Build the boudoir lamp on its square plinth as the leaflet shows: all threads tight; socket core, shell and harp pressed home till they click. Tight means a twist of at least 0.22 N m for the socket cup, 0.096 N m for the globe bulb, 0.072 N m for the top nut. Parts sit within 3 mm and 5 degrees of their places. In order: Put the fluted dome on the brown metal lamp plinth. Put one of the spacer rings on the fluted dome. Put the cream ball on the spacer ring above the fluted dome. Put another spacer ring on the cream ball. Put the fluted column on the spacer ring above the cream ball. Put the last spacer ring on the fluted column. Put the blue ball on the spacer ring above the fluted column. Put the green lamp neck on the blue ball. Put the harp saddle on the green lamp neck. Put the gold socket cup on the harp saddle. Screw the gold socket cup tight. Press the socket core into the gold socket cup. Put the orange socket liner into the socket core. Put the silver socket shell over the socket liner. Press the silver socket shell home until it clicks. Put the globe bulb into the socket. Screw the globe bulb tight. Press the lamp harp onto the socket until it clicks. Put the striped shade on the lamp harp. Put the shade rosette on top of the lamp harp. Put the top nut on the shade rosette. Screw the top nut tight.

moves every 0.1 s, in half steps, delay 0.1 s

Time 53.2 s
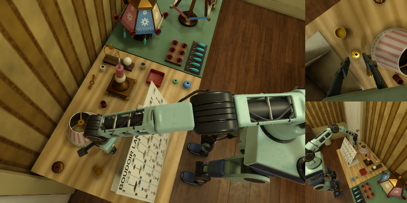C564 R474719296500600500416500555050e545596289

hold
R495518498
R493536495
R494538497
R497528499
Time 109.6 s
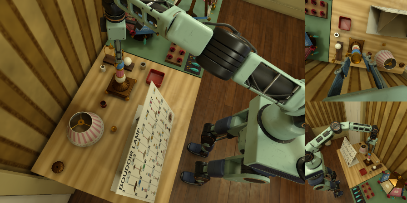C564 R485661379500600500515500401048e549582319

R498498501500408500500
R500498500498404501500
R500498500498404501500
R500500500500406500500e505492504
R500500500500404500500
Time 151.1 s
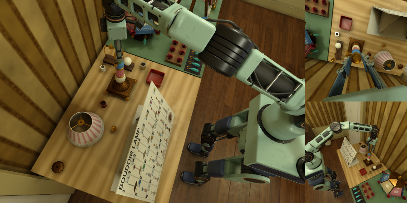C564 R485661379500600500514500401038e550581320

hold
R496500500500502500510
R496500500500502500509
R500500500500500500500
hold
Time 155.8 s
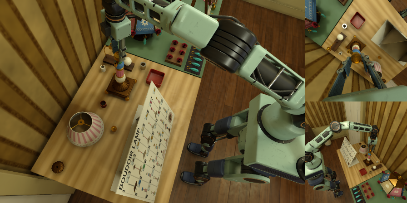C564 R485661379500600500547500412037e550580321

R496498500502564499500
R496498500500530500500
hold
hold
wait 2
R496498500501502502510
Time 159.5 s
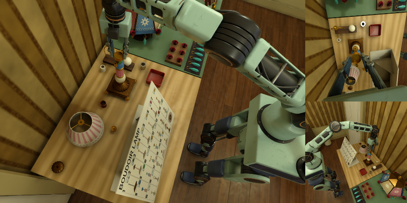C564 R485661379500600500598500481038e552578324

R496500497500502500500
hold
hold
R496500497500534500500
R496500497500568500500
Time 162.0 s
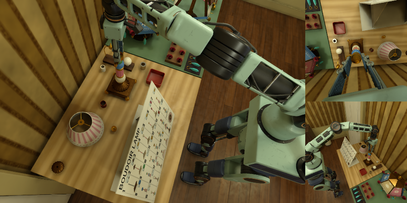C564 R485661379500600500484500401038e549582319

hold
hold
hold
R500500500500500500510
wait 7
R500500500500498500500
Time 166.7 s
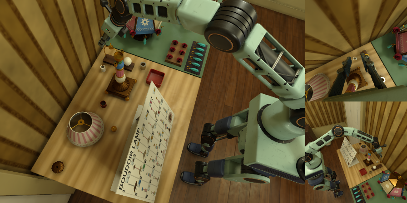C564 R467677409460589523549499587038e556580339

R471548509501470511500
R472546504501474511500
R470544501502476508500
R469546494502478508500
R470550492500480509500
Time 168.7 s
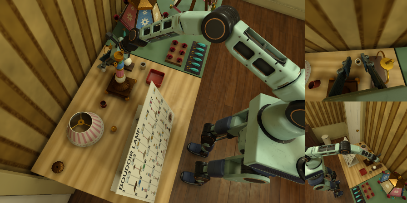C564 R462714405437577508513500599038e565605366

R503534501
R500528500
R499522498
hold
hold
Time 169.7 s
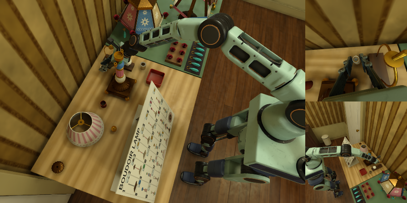C564 R462722405437577508513500599025e565611366

hold
R500500500500500500492
hold
hold
R500482500
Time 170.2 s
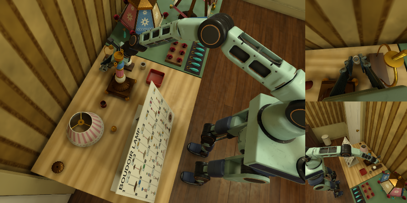C564 R462722405437577508513500599024e565611366

R497462499500498500500
R492448502500496500500
R487446505500492500500e494470485
R489448509500492500500
R492450511500492500500
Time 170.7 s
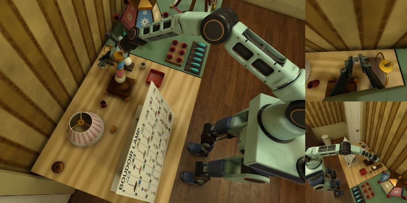C564 R460712406437577506510500600024e564604365

R500446512500494500500
R506442510501496502500
R510436506
R514432501498500501500
R518422495498504501500
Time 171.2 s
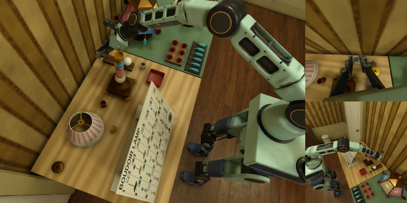C564 R460696408436576504505499600024e567594364

R523416487500506500500
R525408479499508498500
R527404471499508498500
R529402465499510498500
R532402463499510498500
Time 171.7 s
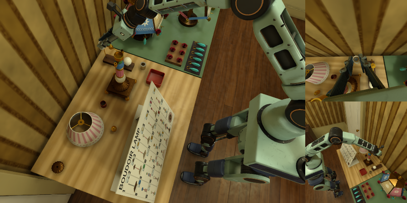C564 R467669403436576508512500599024e576566355

R534404458499510498500
R537412456499510498500e531422425
R542418449499512498500
R546432442499514498500
R549476440501514497500
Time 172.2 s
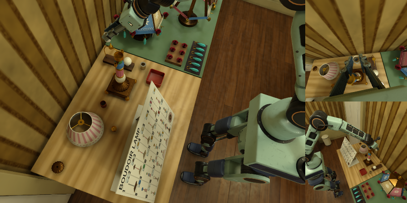C564 R476647392437576514521500598024e584549340

R547524444501514497500
R531544462499510498500
R519540478499506498500
R508522491
hold
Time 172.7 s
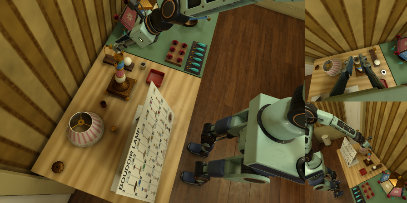C564 R487649380439577521532499595024e589541331

hold
hold
R499510498
R499520498
R499522498
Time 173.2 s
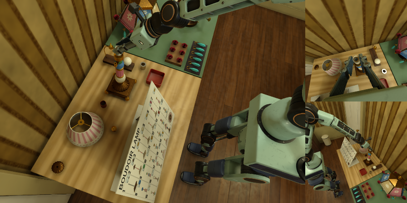C564 R487652379440577521532500595024e589542331

R499518498
R500516500
R500514500
R501508502
hold
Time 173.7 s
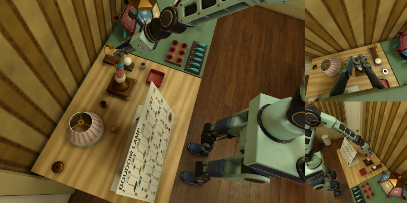C564 R487656379440577521532500595024e588544335

R500504500
hold
R500504500500500500490
R500506500
R500510500
R500514500
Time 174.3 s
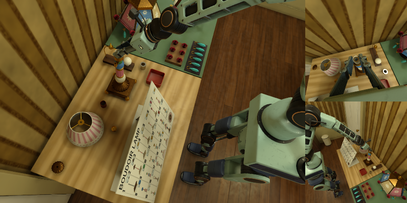C564 R487656379439576521532500595024e589544336

R500516500
R500520500
R500522500
R500526500
R500528500
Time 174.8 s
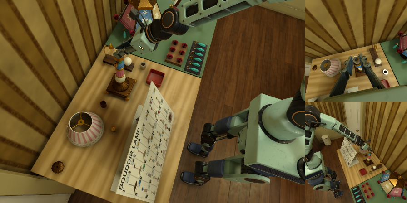C564 R487656379438576521532499595024e589544338

R500530500
R500532500
hold
hold
R500524500
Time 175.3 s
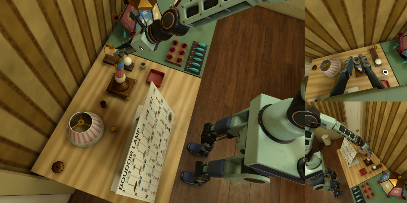C564 R487657379438575522532499595023e589545339

R500516500
R500506500
R500498500
R500496500
hold
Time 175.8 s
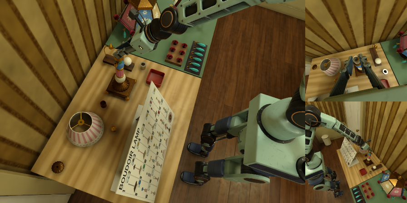C564 R487657379439577521532499595023e588544336

hold
R500496500500500500512
hold
hold
hold
R505494497
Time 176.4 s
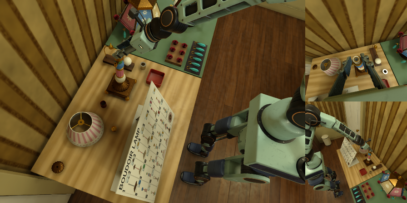C564 R487656379439577521531499595036e588544335

R513478495499500498500
R525474475496502493500
R537482443493502483500
R533508424493502476503
R516540418491504473500
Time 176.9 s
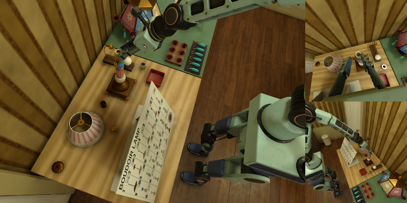C564 R492651371446582518532500595036e589539320

R493570426491504471500
R472584442491502473500
R459590456493500476500
R453590469493500479500
R449592478494498481500
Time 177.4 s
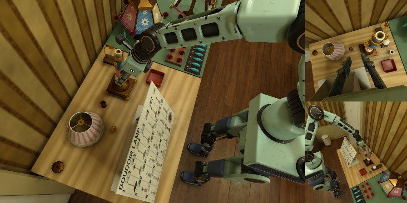C564 R487672354468594512534500594039e567554310

R447592487495498482500
R448592493494500485500
R448594497495500487500
R453594501496498489503
R456592504496496489500
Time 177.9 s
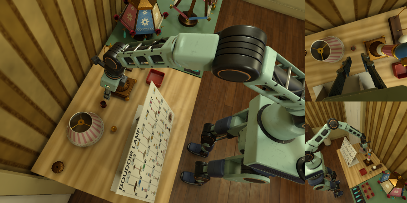C564 R474695351483598507533499594039e551577312

R466578505496498493500
R474558503496500497500
R485532502497500499500
R494512501
hold
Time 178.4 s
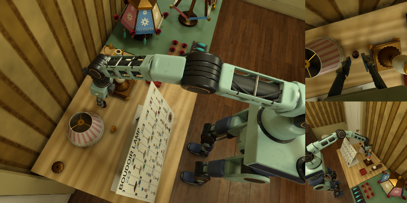C564 R466714352491600503532500595042e543602318

R500498500501500502500
hold
hold
R496510500
R493522499
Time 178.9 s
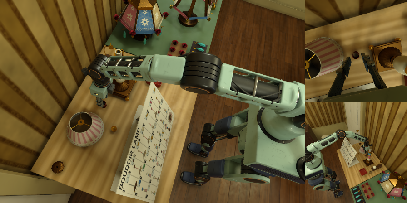C564 R465714352490599503531500595042e543602318

R496534500
R497534499
R500528500
R500520500
R500510500
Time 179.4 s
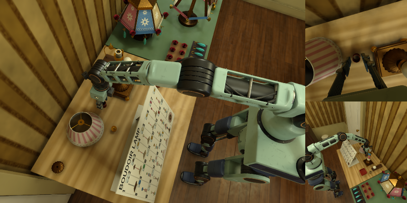C564 R465722352490599503532500595042e542609319

hold
R500500500500500500483
hold
hold
hold
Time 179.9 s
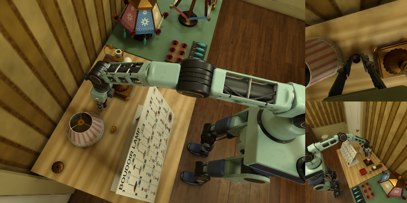C564 R465723352490599503532500595028e542610319

hold
hold
R500482500
R500462500
R501436502
R503418505
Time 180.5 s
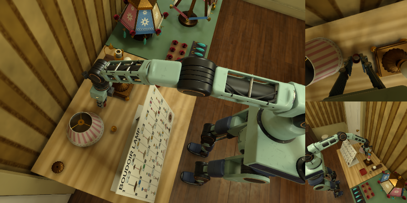C564 R465717352490599503532500595028e543603319

R504404507
R505402509
R504400511
R506398515
R510400517e520450498
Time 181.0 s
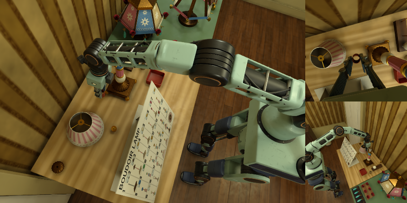C564 R466690354490599503532500595028e548585318

R513402518e520454498
R514400520
R515404523
R521404529
R526406534
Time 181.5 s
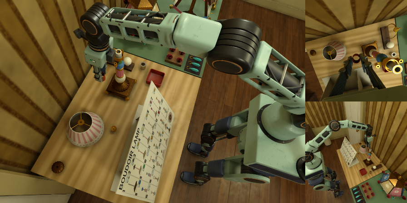C564 R469663360490599504531500595028e554572319

R533414539
R539424549
R546448557
R549468562
R539492549
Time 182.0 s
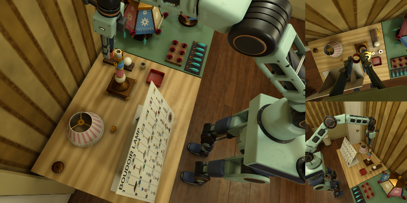C564 R479644372490599504532500595028e561564324

R527504535
R512506516
R503502505
hold
hold
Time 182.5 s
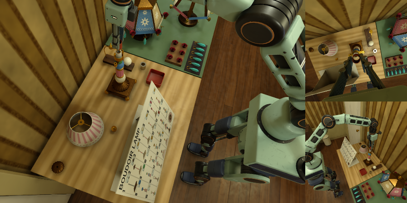C564 R485643380490599503531500595028e564562327

R499518498
R500534496
R498536497
R499526498
hold
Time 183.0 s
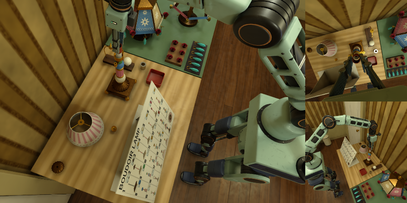C564 R485649379490599503531500595028e563563327

R500504500
hold
R500500500
R500502500
R500514500
R500530500
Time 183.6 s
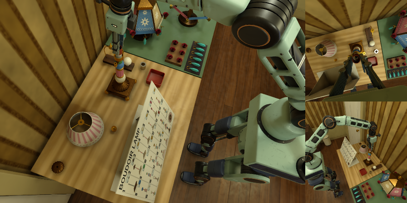C564 R485651379490599504532500595028e562563327

R500534500
R500526500e493508495
R500512500
R500504500
hold
